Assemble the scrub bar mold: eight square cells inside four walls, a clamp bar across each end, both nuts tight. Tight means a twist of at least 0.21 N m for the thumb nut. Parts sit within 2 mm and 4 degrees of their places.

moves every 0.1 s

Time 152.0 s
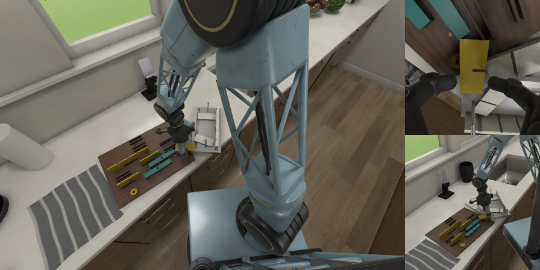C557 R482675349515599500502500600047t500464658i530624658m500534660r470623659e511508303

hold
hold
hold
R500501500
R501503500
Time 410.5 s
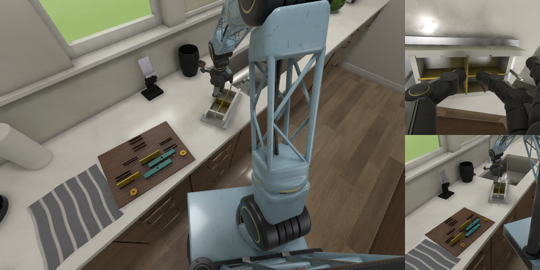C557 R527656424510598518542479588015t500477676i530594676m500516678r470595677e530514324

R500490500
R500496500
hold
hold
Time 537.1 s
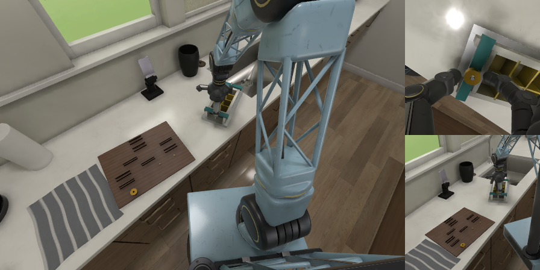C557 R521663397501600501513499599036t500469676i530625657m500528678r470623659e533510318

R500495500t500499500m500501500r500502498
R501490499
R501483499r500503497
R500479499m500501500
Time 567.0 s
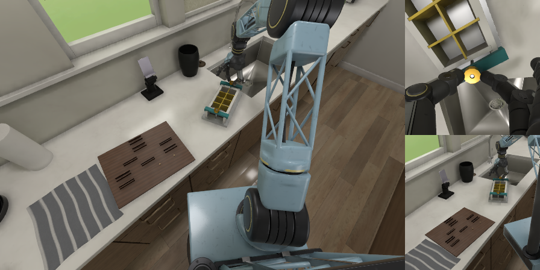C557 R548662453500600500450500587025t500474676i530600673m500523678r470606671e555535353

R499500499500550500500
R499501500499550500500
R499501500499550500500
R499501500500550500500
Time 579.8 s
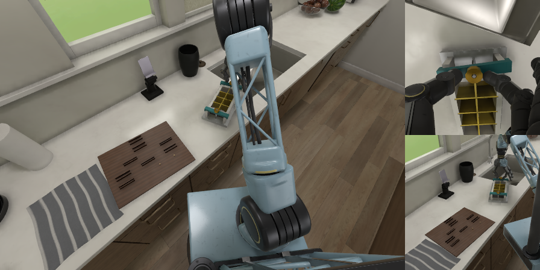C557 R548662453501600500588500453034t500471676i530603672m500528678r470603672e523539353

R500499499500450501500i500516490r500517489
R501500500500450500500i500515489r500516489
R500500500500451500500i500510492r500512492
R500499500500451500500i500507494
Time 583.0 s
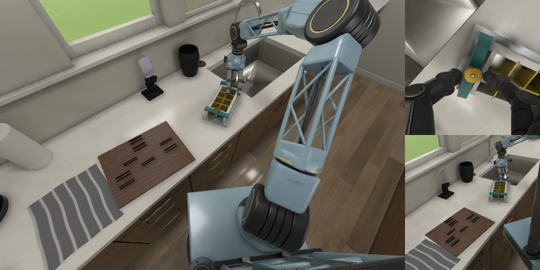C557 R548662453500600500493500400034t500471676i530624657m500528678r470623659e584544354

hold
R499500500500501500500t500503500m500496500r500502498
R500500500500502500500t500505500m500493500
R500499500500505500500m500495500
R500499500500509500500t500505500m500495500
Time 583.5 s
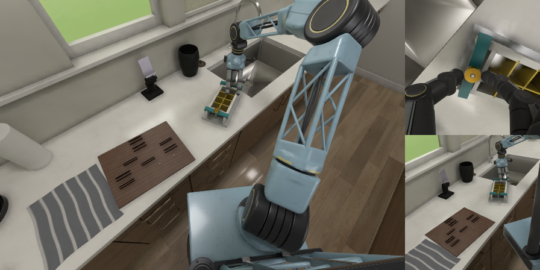C557 R548662453500600500489500401027t500474676i530624657m500524679r470622659e583544354

R500500500500524500500t500505500m500500499
R500501500500539500500t500501500m500496499
R499500500500548500500t500503499i500496503m500491497r500500499
R499500499500549500500t500503498i500493506m500490497r500496504
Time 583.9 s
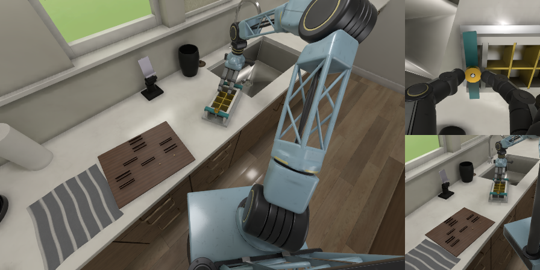C557 R547662453500600500445500416025t500475676i530624657m500524678r470622660e578541354

R500500499500550500500t500505498i500492506r500493505
R500500500500550501500i500492506m500492498r500494505
R500500500499549501500i500492506r500494505
R500500500499549500500i500493505m500493498r500492505
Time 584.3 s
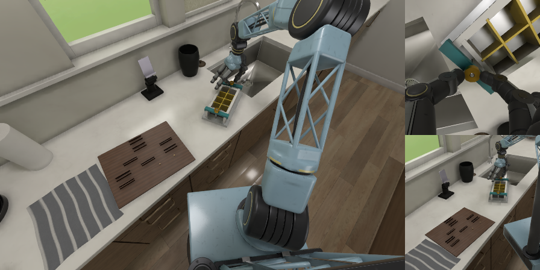C557 R548662453500600500404500472024t500475676i530614664m500522678r470615666e570538353

R500500500499549500500i500493505r500497502
R500500499500549500500i500492505r500498501
R500500499500549500500i500493504r500496503
R499500499500550500500i500493504r500495503
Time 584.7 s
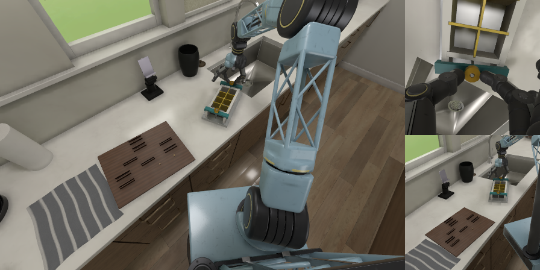C557 R548662453500600500408500540024t500475676i530606670m500522678r470609669e561536353

R499500500499550500500i500494503r500496502
R499500499499549500500
R499501500500549500500r500498501
R499500499500549500500i500499501r500496502
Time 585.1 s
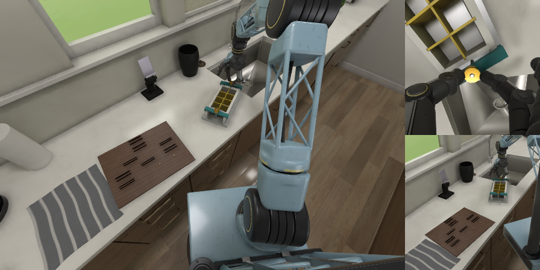C557 R548662453500600500456500590024t500475676i530600673m500522678r470605671e553535353

R498500499500549500500
R498501500500549500500
R498501500500550500500
R499501500500550500500
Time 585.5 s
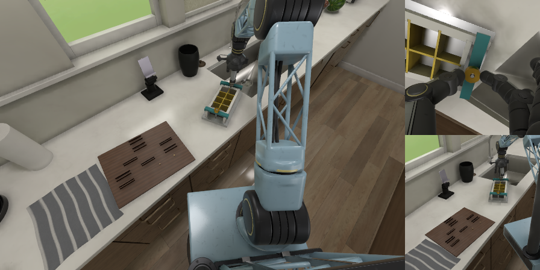C557 R548662453500600500525500597024t500475676i530600674m500523678r470601673e545535353

R499501500500549500500
R498501500500549501500
R498501500500549501500
R499501500499549500500
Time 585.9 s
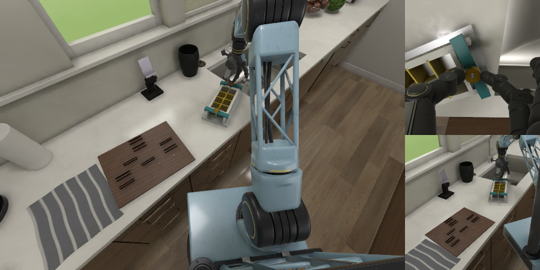C557 R548661453500600500581500558024t500476675i530600674m500523678r470601673e537535353

R499501500499549500500
R498501500499549500500
R499501499500549500500
R499502499500550500500
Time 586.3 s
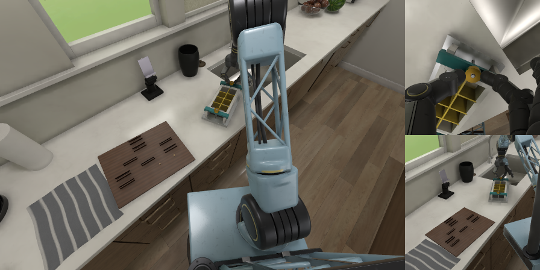C557 R548661453500600500600500492024t500476675i530600674m500524678r470601673e529537353

R499502499499550500500
R498502500499549500500
R498502500499549500500
R498501499499549500500
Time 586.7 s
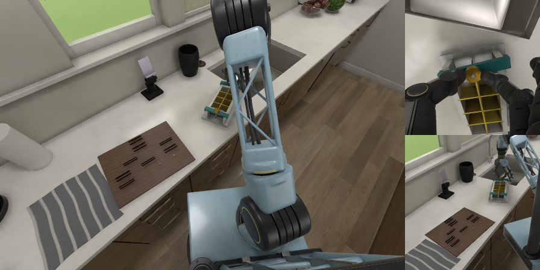C557 R548661453500600500571500430024t500477675i530600674m500524678r470601673e521539354

R499502500499549500500
R499502499499549500500
R498502499500550500500
R499502499500547500500
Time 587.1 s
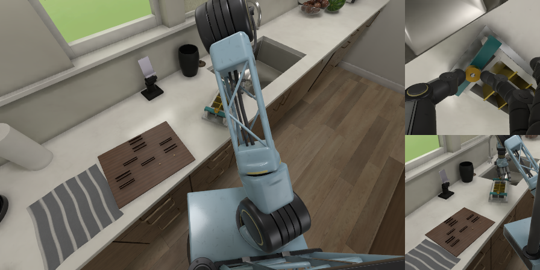C557 R548661453500600500509500400024t500477675i530600674m500523678r470601673e514543354

R499502500499530500500
hold
R500502500
hold
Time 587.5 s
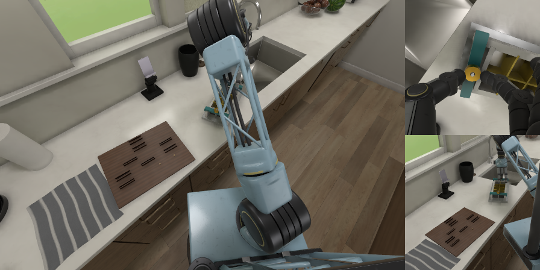C557 R548661453500600500482500402023t500476675i530600674m500523678r470601673e510545355

hold
R500502499500498500500t500502499m500496499
R500502499500494500500t500499500m500499500
R500502500500487500500m500501500
R500502500500478500500
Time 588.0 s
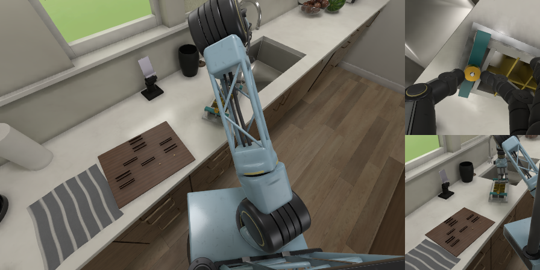C557 R548661453500600500490500401025t500475675i530600674m500524678r470601673e511544354

R501501500500466500500t500499500m500501500
R500501499500456500500m500501500
R500500500500451500500t500495500m500504500
R500499500501450500500m500504500
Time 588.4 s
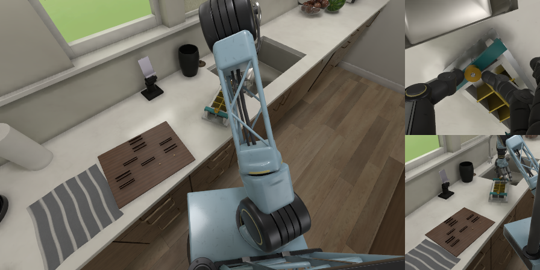C557 R547662453500600500544500410029t500473675i530600674m500526678r470601673e518541354

R501499500501450500500t500497500
R501500499500451500500i500509495r500509495
R500499500500451500500t500499500i500515491r500516490
R500500500500451500500i500518488r500516489
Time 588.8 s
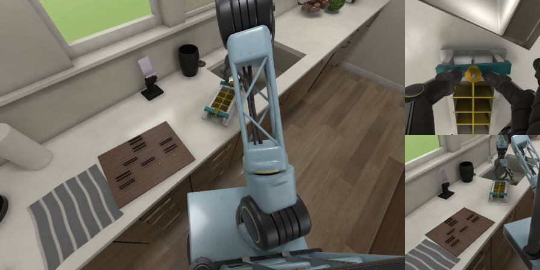C557 R548662453500600500592500460035t500470675i530607670m500529678r470608669e526538353

R500499500501451500500i500515489m500499499r500514490
R500499500501451500500i500511492r500509492
R500499500500450500500i500507494r500507495
R500500499500450500500
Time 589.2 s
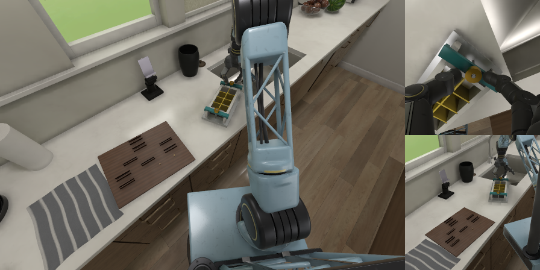C557 R548662453501600500596499529035t500470676i530623659m500528678r470622659e533536353

R500501500500451500500
R501500500500451500500r500501499
R501501500500451500500i500501499
R501501500500451501500
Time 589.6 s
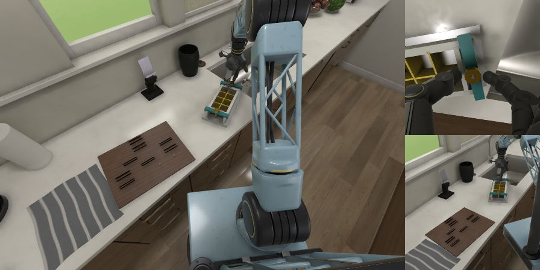C557 R548662453501600500554500584035t500470676i530624657m500528678r470624657e541535353

R500502500500451501500
R500502500500451500500
R500502500501463500500
R500500500500482500500
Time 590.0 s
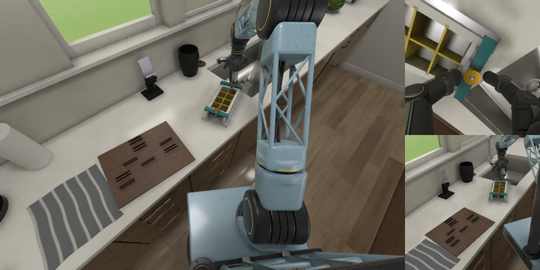C557 R547663453500600500492500600035t500470676i530624657m500528678r470624657e549535353

R501499500500496500500
R499500500
hold
Rt500501500m500499500
Rt500505500m500496500
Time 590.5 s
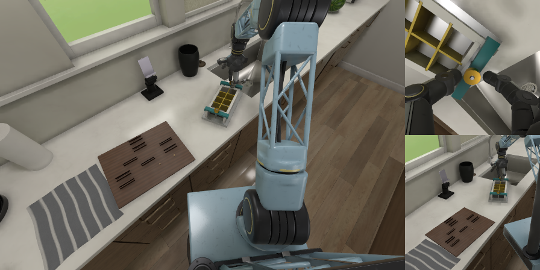C557 R548663453500600500489500599035t500470676i530624657m500528678r470624657e549535353

Rt500508500m500492500
R501500500500501500500t500504500m500498500
Rt500507498i500498502m500489497r500497503
R500500500500502500500t500517493i500496504m500474489r500494505
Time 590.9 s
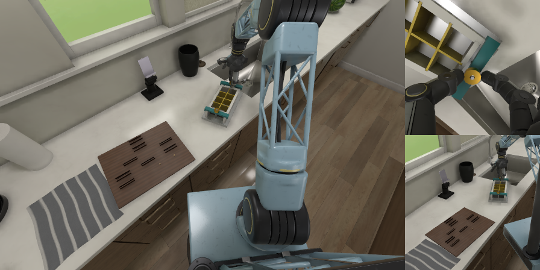C557 R548663453500600500490500599026t500474676i530624657m500524678r470624657e549535353

R500500500500503500500t500526488i500493506m500460480r500493506
R500500500500506500500t500526488i500492506m500461479r500492506
R500499500500508500500t500528488i500492506m500460479r500492506
R500499500500510500500i500492506r500492506
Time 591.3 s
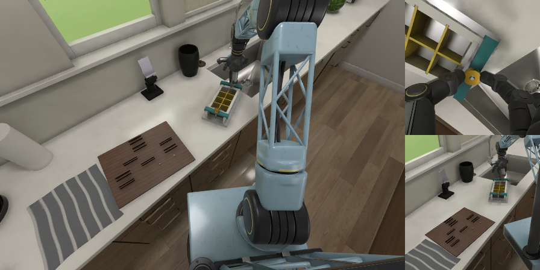C557 R548663453500600500497500600022t500476675i530616664m500521677r470615664e548535353

R500499500500510500500i500492505r500492505
R500499500500510500500i500492505r500492505
R500499500500510500500i500492505r500492505
R500499500500511500500i500492505r500492505
